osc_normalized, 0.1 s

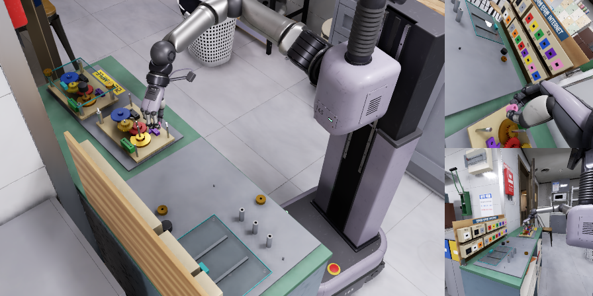R 510 -270 116, 0 1 -100, 81 59 0, 8, tips 13 27 104, 20 47 105, 5 47 105, -8 36 47. Base. Camera 845 648 1054, -35 -58 -74, -85 52 0

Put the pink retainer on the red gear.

[0.045, -0.125, -0.012, 0.000, 0.000, 0.000, 1.00, 0.000, 0.000, 0.000, 0.000, 0.000, 0.000, 0.000, 0.000, 0.000, 0.000, 0.000, 0.000, 0.000, 0.000, 0.000]
